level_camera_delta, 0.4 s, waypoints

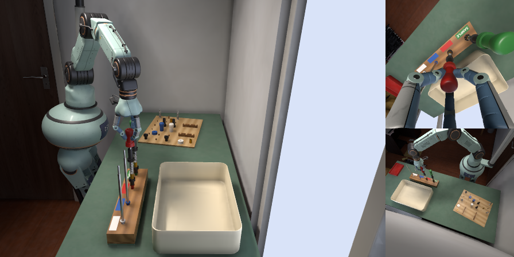R -217 489 1006, -1 100 -1, 93 1 36, 16, tips 0 -17 146, 14 8 145, -13 7 146. Base. Camera 776, 1 41 91, 100 -3 0

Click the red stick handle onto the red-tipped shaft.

R499505500500500500502t500527484i472480477m528478476
